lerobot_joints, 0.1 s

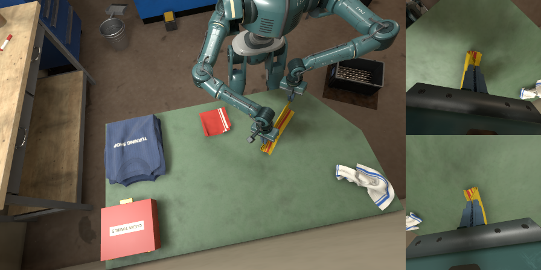R joints 80 33 -90 80 82 -71 -87, 564 -151 908, 15 14 -98, -70 -68 -20, 2. L joints 96 15 -112 112 80 -78 54, 371 42 910, 15 15 -98, 69 69 21, 3. Torso joints 425. Base. Camera 870 -426 1843, -39 0 -92, 18 98 -8
{"right_j1.pos": 79.6, "right_j2.pos": 33.5, "right_j3.pos": -90.0, "right_j4.pos": 79.7, "right_j5.pos": 81.8, "right_j6.pos": -71.1, "right_j7.pos": -87.2, "right_grip.pos": 2, "left_j1.pos": 95.9, "left_j2.pos": 15.0, "left_j3.pos": -112.3, "left_j4.pos": 112.4, "left_j5.pos": 79.9, "left_j6.pos": -78.2, "left_j7.pos": 53.7, "left_grip.pos": 2, "t1.pos": 424.9, "forward.pos": 0.0, "left.pos": 0.0, "turn_left.pos": 0.0}

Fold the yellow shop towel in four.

{"right_j1.pos": 77.4, "right_j2.pos": 37.2, "right_j3.pos": -90.5, "right_j4.pos": 83.9, "right_j5.pos": 79.8, "right_j6.pos": -68.5, "right_j7.pos": -86.4, "right_grip.pos": 0, "left_j1.pos": 93.5, "left_j2.pos": 11.1, "left_j3.pos": -113.4, "left_j4.pos": 111.7, "left_j5.pos": 77.6, "left_j6.pos": -78.4, "left_j7.pos": 57.7, "left_grip.pos": 5, "t1.pos": 425.0, "forward.pos": 0.0, "left.pos": 0.2, "turn_left.pos": 0.0}
